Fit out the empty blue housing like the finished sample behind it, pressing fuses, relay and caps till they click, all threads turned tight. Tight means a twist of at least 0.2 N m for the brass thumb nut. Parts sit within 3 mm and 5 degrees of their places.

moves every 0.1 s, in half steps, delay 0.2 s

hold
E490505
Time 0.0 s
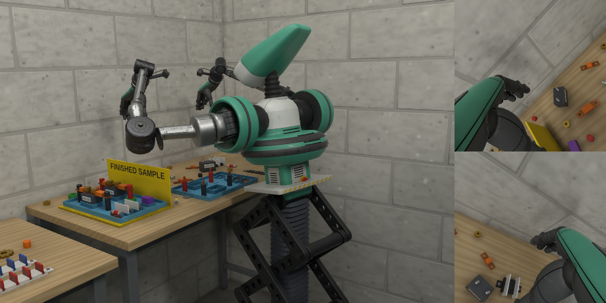C511 R474550747500600500436500577096t515488623i521606624m504606625r487607622l472604602e565540746 L412549669500600500563500423096t515512623i521394624m504394625r487393622l472396602e431553582

E469516
E447528
E440532
E454525
hold
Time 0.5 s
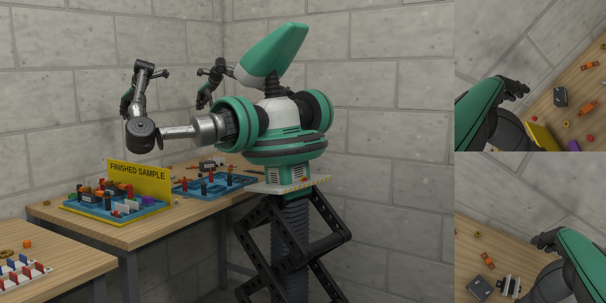C511 R474550747500600500436500577096t515488623i521606624m504606625r487607622l472604602e565540746 L412549669500600500563500423096t515512623i521394624m504394625r487393622l472396602e431553582

hold
hold
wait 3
R500498500 L500498500
R501488498e504484498 L501490498e500498503
R503472497e511460493 L503474497e502488507
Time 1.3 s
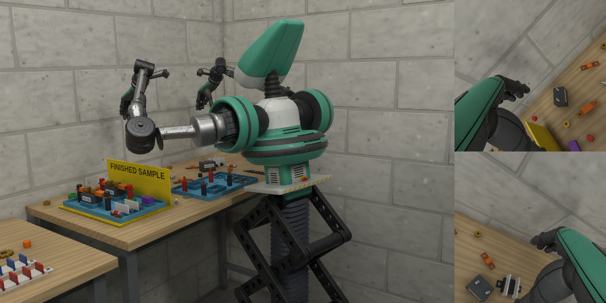C511 R474550747500600500436500577096t515488623i521606624m504606625r487607622l472604602e565540746 L412549669500600500563500423096t515512623i521394624m504394625r487393622l472396602e431553582

R503454497502500501500e515440489 L503456497502500501500e504474508
R503444497e514430486 L504446498e504462511
R504442498e511430486 L503442497e502462517
R502446501e509436486 L500444500e500462518
R499460502e506450489 L497460503e503468513
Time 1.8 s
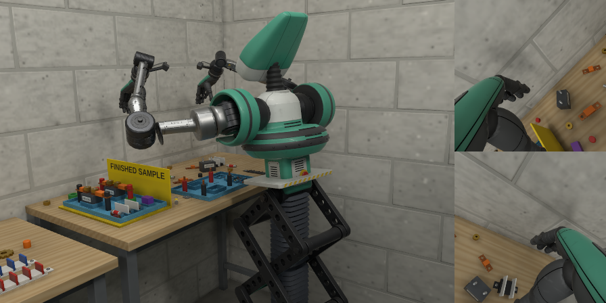C511 R475540747500600501436499577096t515488623i521606624m504606625r487607622l472604602e568525743 L413539668499600501563501423096t515512623i521394624m504394625r487393622l472396602e432546585

R497464503e505452491 L497464503e504468508
R499462502e505452491 L499462502e505466507
R500464500e506452492 L500464500e506466505
R500474500e508456494 L502474501498500499500e506470499
Re505474497 Le503486505
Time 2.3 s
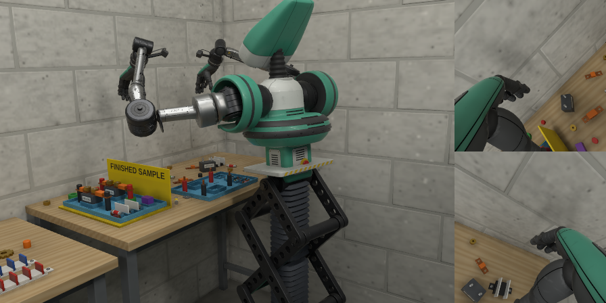C511 R475527747500600501436500577096t515488623i521606624m504606625r487607622l472604602e569511741 L412527668500600501563501423096t515512623i521394624m504394625r487393622l472396602e433537588

R499502502 L499502502
hold
hold
hold
hold
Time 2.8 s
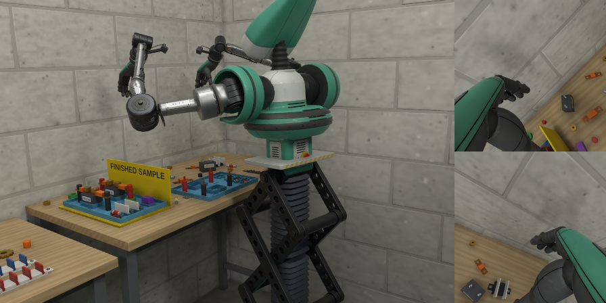C511 R474527747500600500436500577096t515488623i521606624m504606625r487607622l472604602e570508740 L412526669500600500563500423096t515512623i521394624m504394625r487393622l472396602e433536588

Lr500501500
Li501500500m501500500r500518501l500505503
Li502500500r500547490l503533506
L500498500i502500500m502500500r502562461l507560489
Lr503543450l507557460
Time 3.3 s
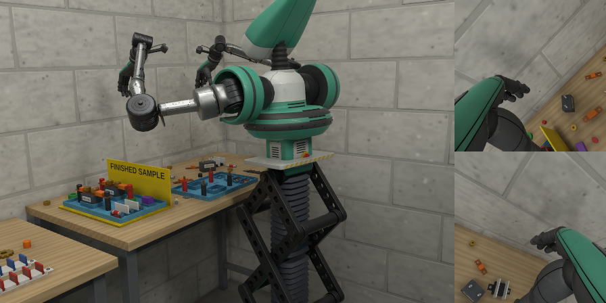C511 R474527747500600500436500577096t515488623i521606624m504606625r487607622l472604602e570508740 L412526669500600500563500423096t515512623i522395624m505394625r487416622l473406607e433536588

Lr502518458l502529455
Lr501502481l501505472
hold
R502500501 L502500501t500498501i501505501m500502500r500500497l501499495
R515508504498502499500 L505514509500506500500t500493501i501511501m500508500
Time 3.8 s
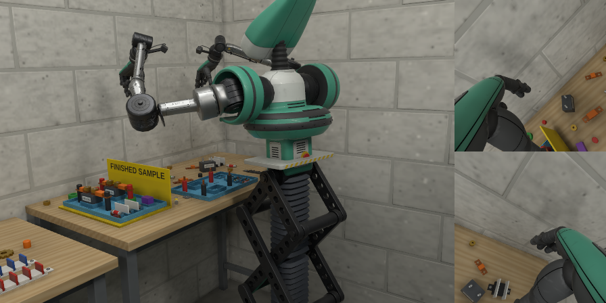C511 R474526747500600500436500577096t515488623i521606624m504606625r487607622l472604602e570508740 L412526669500600500563500423096t515512623i523394624m506394625r490460568l478461563e433536588

R534520509 L509532520500512500500t500489501i500514501m500512500r500500499
R557534516500502500500 L515554533500520500500t500487501i500512500m500512500
R573542521500504500500 L518570544500526500500t500488500i500511500m500512500
R585550526500506500500 L523582550500530500500t500488500i500511500m500512500
R589554527500506500500 L524588553502532501500t500488500i500512500m500512500
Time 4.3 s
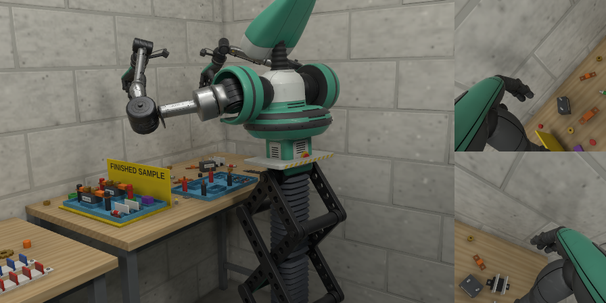C511 R485533750500600500438500578096t515488623i521606624m504606625r487607622l472604602e581512743 L415536675500600500552499415072t515497625i524413626m506409625r490460566l479461559e434540588

R591556525498506499500 L522592555502534501500t500488500i500512500m500512500
R592554524498506499500 L522592555500534500500t500489500i500512500m500512500
R591554525498506499500 L524592556500532500500t500490500i500506500m500512500
R592556527498506499500 L524590556500532500500t500491500i500504500m500505500
R592556526498506499500 L524590553502532501500t500497500m500504500
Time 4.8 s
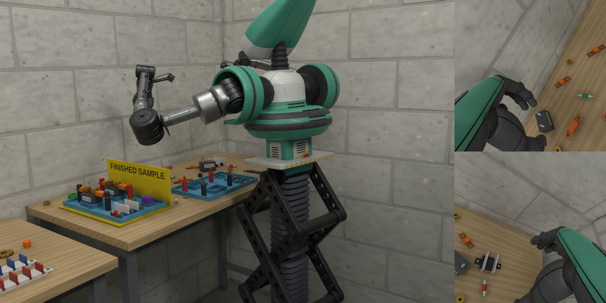C511 R509548757500600500442500582096t515488623i521606624m504606625r487607622l472604602e607521743 L421560690500600499524499403036t515480625i524430626m506428625r490460566l479461559e436551592

R591556525500504500500 L524590553502534501500m500501500
R591554525500504500500 L522592555500534500500t500494499i499505499m500505499r500500499
R591554525501506498500 L522590555501532498500t500498500i500501500m500501500r499500500
R592556526500506497500 L522590555503532500500r500500501
R591556525498506499500 L522590555502532501500r500500501
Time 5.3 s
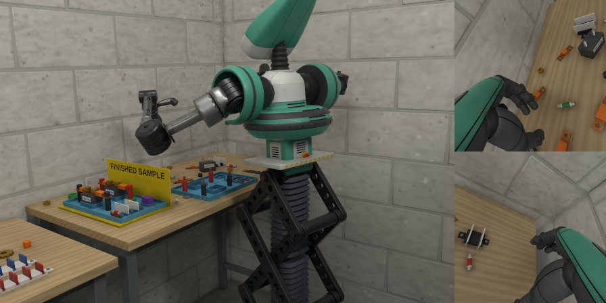C511 R533563764500600500446500584096t515488623i521606624m504606625r487607622l472604602e631525733 L427585704500600499493499400024t515473624i523434625m506434625r490460566l479460559e440560602

R586550524500506500500 L521586551502530501500i500499500
R576546521500506500500 L520576545502528501500
R560536515 L516558534502522501500
R542524511500502500500 L509540523500516500500
R522512508 L504522511
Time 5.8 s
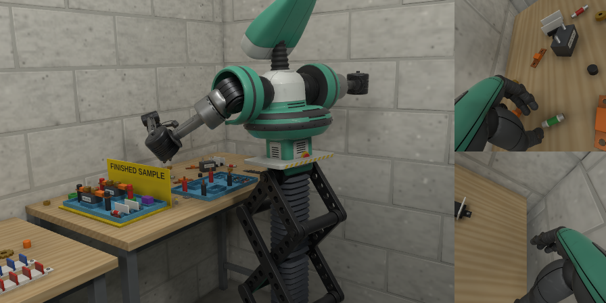C511 R554576770500600499450501587096t515488623i521606624m504606625r487607622l472604602e646524719 L433605717500600500468500405027t515474625i524432625m506433625r490460566l479461559e445567615

hold
L500500500
L500498500
hold
hold
hold
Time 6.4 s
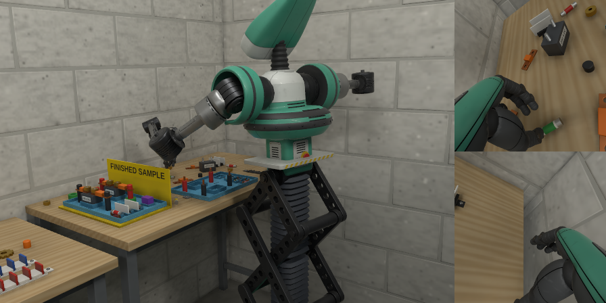C511 R556577771500600500450500587096t515488623i521606624m504606625r487607622l472604602e648524717 L433608719500600500465500407027t515474625i524432625m506433625r490460566l479461559e446567617

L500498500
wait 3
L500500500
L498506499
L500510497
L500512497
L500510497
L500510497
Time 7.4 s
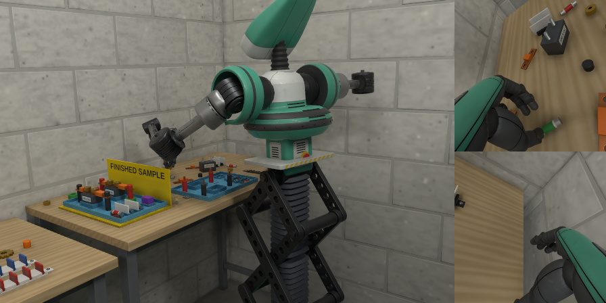C511 R556577771500600500450500587096t515488623i521606624m504606625r487607622l472604602e648524717 L433610718500600500464500407027t515474625i524432625m506433625r490460566l479461559e446568617

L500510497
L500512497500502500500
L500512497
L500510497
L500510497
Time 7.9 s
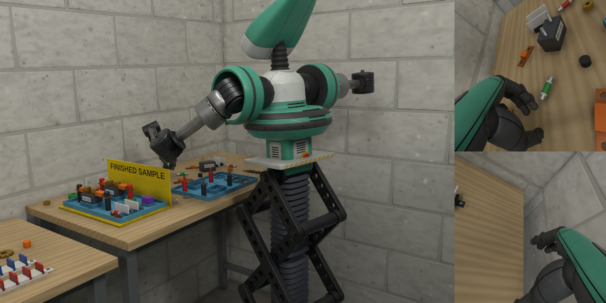C511 R556577771500600500450500587096t515488623i521606624m504606625r487607622l472604602e648524717 L433613718500600500464500407027t515474625i524432625m506433625r490460566l479461559e447569617

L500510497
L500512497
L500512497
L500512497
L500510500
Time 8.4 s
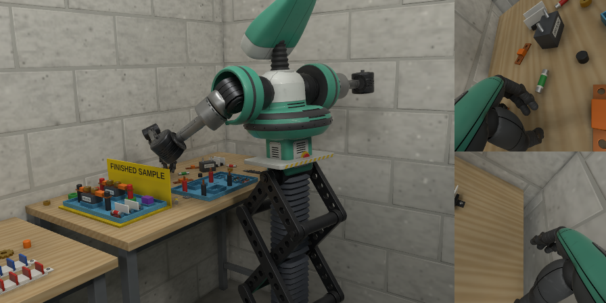C511 R556577771500600500450500587096t515488623i521606624m504606625r487607622l472604602e648524717 L433616717500600500464500407027t515474625i524432625m506433625r490460566l479461559e448570616

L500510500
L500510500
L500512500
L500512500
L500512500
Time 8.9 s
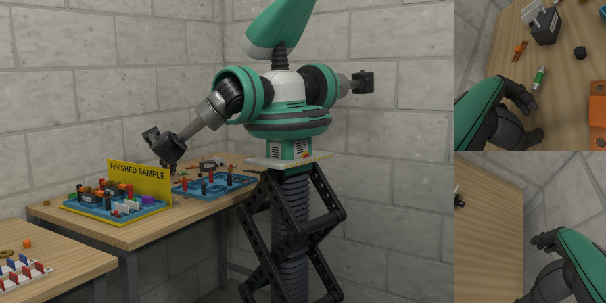C511 R556577771500600500450500587096t515488623i521606624m504606625r487607622l472604602e648524717 L433619717500600500464500407027t515474625i524432625m506433625r490460566l479461559e448570616

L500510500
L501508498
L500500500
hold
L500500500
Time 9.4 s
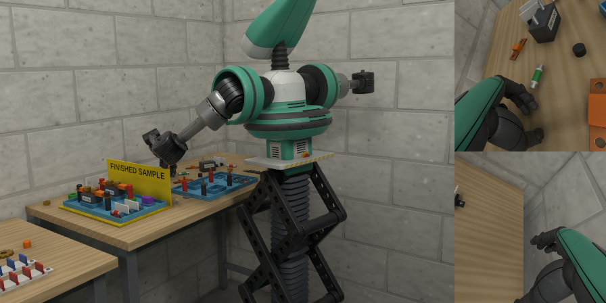C511 R556577771500600500450500587096t515488623i521606624m504606625r487607622l472604602e648524717 L433621717500600500464500407027t515474624i524432625m506433625r490460566l479461559e449571617

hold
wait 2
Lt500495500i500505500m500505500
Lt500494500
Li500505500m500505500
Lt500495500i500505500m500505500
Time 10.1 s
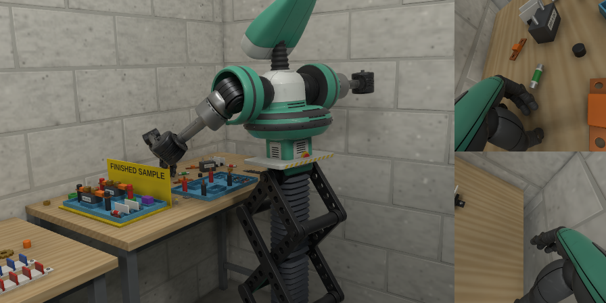C511 R556577771500600500450500587096t515488623i521606624m504606625r487607622l472604602e648524717 L433621717500600500464500407023t515473625i524435626m506435625r490460566l479461559e449571617

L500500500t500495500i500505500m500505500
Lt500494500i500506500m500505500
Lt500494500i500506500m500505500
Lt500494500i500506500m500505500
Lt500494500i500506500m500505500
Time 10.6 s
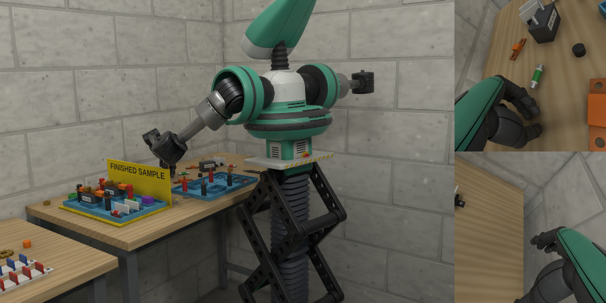C511 R556577771500600500450500587096t515488623i521606624m504606625r487607622l472604602e648524717 L433620717500600500464500407006t515465625i524444626m506443626r490460566l479461559e449571616

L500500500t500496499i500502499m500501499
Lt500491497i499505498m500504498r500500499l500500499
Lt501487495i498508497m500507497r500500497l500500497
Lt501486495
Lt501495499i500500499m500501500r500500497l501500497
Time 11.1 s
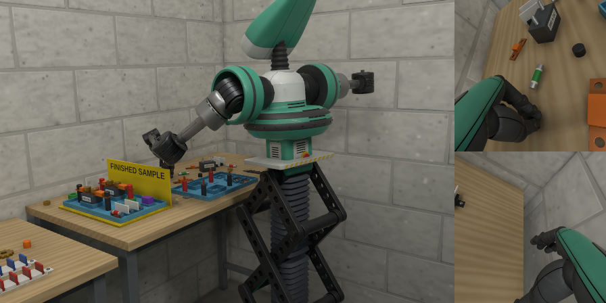C511 R556577771500600500450500587096t515488623i521606624m504606625r487607622l472604602e648524717 L433621717500600500464500407000t514458624i523452625m506449624r490460565l479460558e449571616

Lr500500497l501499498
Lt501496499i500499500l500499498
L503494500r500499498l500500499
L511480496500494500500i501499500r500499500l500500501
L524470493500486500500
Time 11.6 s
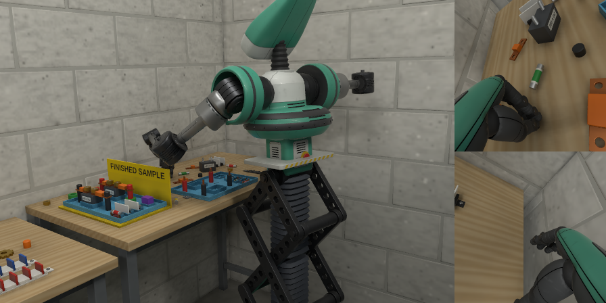C511 R556577771500600500450500587096t515488623i521606624m504606625r487607622l472604602e648524717 L433620717500600500464500407000t514459625i523452625m506449625r490460561l479460555e449571616

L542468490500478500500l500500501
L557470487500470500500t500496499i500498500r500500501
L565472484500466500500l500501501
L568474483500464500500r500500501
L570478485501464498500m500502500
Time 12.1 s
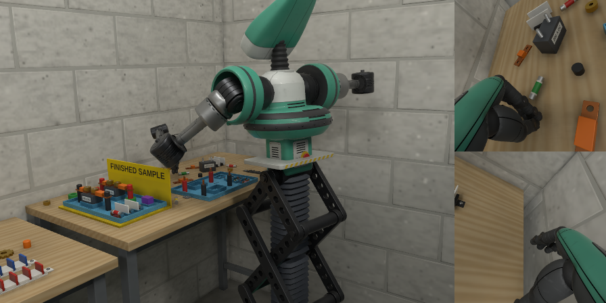C511 R556577771500600500450500587096t515488623i521606624m504606625r487607622l472604602e648524717 L443613715500600500482500402000t514459625i523452625m506449625r490459562l478460556e448572607

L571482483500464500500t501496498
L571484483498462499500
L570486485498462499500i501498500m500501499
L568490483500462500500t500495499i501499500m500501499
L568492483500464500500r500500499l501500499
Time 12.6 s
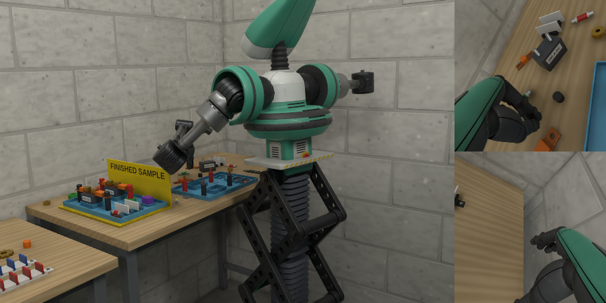C511 R556577771500600500450500587096t515488623i521606624m504606625r487607622l472604602e648524717 L461608710500600500515500401000t514460624i523452625m506450625r490459563l478461557e453578603

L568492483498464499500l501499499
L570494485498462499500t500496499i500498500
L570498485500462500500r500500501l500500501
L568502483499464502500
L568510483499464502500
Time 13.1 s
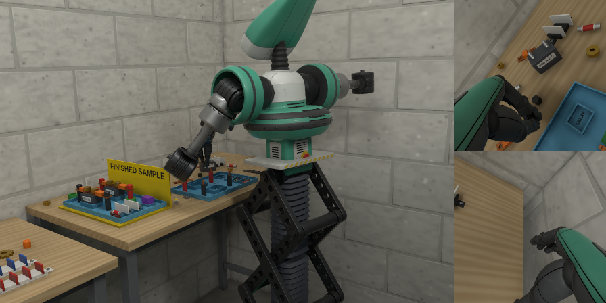C511 R556577771500600500450500587096t515488623i521606624m504606625r487607622l472604602e648524717 L479606706500600501548500412000t514459625i523452625m506450625r490459562l479460556e463586608

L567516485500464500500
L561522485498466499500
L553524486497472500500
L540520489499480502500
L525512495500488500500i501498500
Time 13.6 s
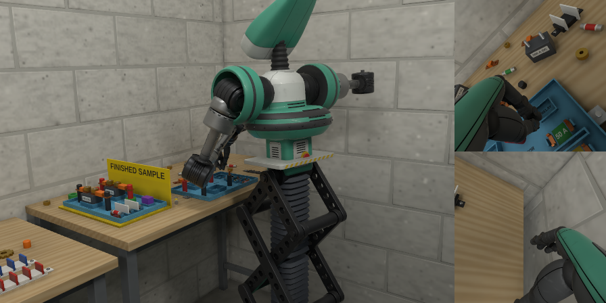C511 R556577771500600500450500587096t515488623i521606624m504606625r487607622l472604602e648524717 L496610702500600501573500432000t514459625i523452625m506450625r490459563l479460557e477593613

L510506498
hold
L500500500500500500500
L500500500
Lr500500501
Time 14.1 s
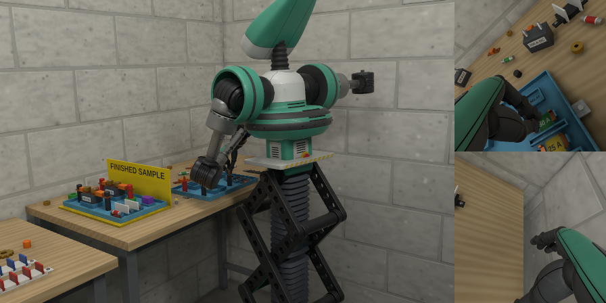C511 R556577771500600500450500587096t515488623i521606624m504606625r487607622l472604602e648524717 L500612700500600500579500438000t514459625i524452625m506450625r490459563l479460557e480594614

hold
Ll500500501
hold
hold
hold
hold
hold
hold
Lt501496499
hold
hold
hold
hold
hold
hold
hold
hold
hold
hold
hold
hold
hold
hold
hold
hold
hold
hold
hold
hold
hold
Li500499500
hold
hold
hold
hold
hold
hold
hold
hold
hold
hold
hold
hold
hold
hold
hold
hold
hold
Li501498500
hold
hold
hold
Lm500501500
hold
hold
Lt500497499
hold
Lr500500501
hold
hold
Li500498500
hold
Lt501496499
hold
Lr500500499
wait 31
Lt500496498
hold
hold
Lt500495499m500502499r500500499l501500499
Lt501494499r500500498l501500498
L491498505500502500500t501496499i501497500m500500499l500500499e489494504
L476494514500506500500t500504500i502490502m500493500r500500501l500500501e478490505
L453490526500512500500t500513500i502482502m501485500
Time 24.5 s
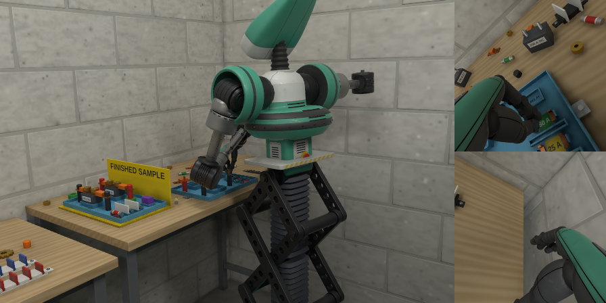C511 R556577771500600500450500587096t515488623i521606624m504606625r487607622l472604602e648524717 L500612701500600500578500438000t514459625i523452625m507450625r491459562l479460556e480593614

L434488536500518500500t500516500i502482501m501484500l500501502
L419486545500522500500t500512500i500484500m499489501r499500502l500500502
L413486550500524500500i499494498m499495500
L407486553500524500500m499499500r500500502l500500501
L407488553503524500500t501500500
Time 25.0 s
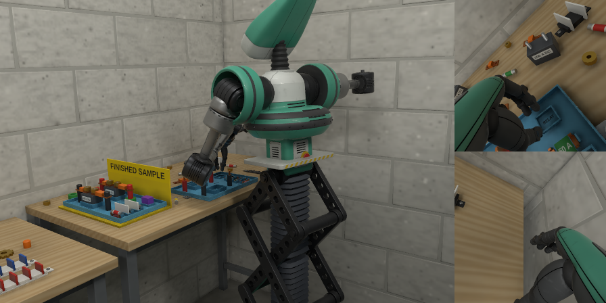C511 R556577771500600500450500587096t515488623i521606624m504606625r487607622l472604602e648524717 L483609711500600500567500426028t514475624i525431627m507432625r490460565l478461559e470589616

L406494552503526500500
L407502553502526501500e459468515
L411512549502524501500
L420522543503520500500
L437526536501516498500
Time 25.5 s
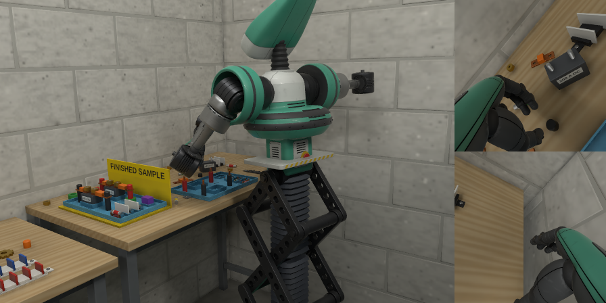C511 R556577771500600500450500587096t515488623i521606624m504606625r487607622l472604602e648524717 L461608724499600500550500413028t515475624i524432625m506432625r490460566l478461560e460581620

L456524526500512500500
L473516514502508501500
hold
hold
hold
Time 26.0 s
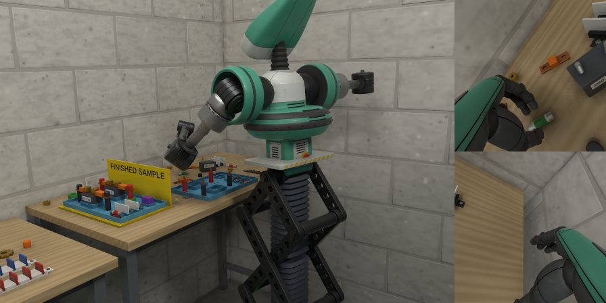C511 R556577771500600500450500587096t515488623i521606624m504606625r487607622l472604602e648524717 L448614731500600500539500408028t515475624i524432625m506432625r490460566l478461560e458578623

hold
hold
L502502501
hold
hold
hold
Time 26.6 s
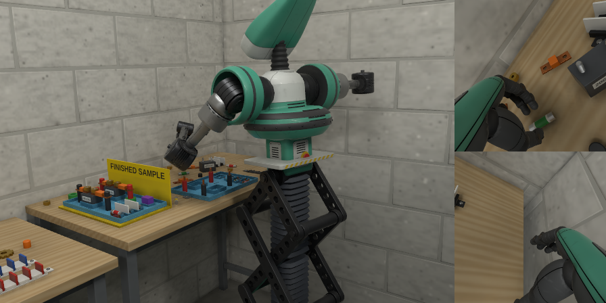C511 R556577771500600500450500587096t515488623i521606624m504606625r487607622l472604602e648524717 L448614731500600501539501408028t515475624i524432625m506432625r490460566l478461560e458578623

L500502500
L500506500
L500510500
L500510500
L498510499
L498510499500498500500
